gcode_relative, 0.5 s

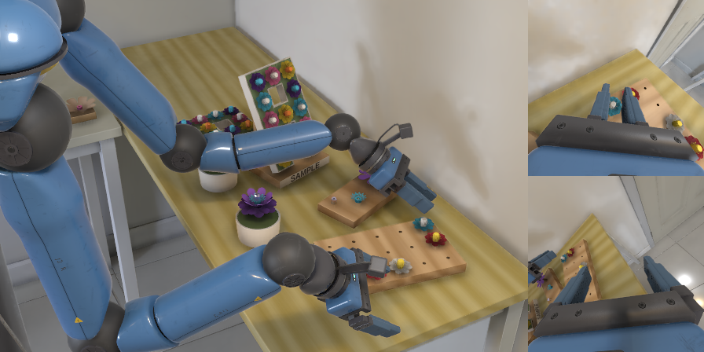R 568 -229 129, 74 18 -65, -11 -92 -38, 94. L 758 68 88, 71 -41 -58, -50 -87 0, 25. Base. Camera 252 -1011 922, 13 82 -55, 98 -17 -2

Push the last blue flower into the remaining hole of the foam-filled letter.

T2 G91 G1 X-0.7 Y-1.1 Z-22.8
